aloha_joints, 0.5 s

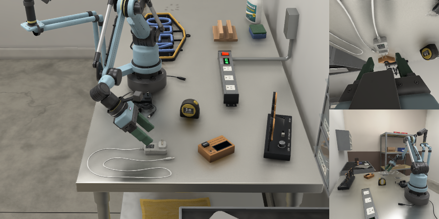R joints 54 43 131 41 99 80, 362 -263 71, 44 51 -74, -76 65 0, 64. Camera 1464 -1047 1053, -66 51 -55, 62 78 -2
[0.946, 0.747, 2.284, 0.722, 1.729, 1.392, 0.68]

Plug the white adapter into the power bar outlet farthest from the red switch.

[0.961, 0.825, 2.336, 0.826, 1.766, 1.389, 0.68]
